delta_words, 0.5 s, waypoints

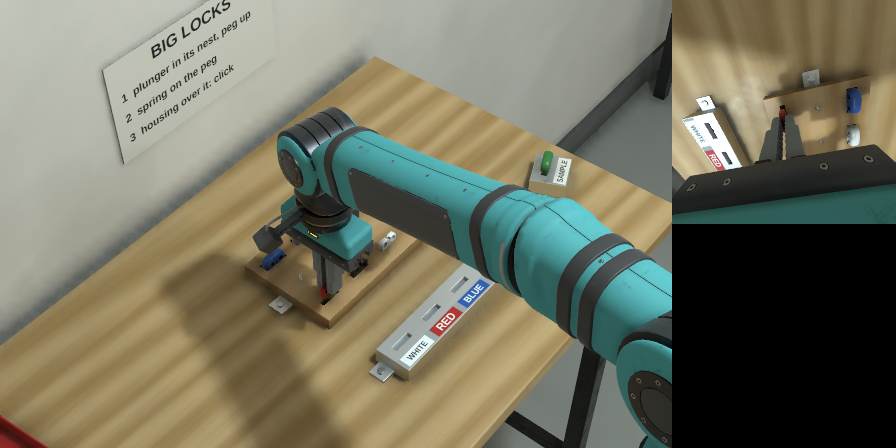R -41 1088 937, 0 100 0, -76 0 65, 6. Camera 1141, -2 72 69, 100 3 0

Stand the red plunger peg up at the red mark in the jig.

R right 75 up 22 near 19 close 6
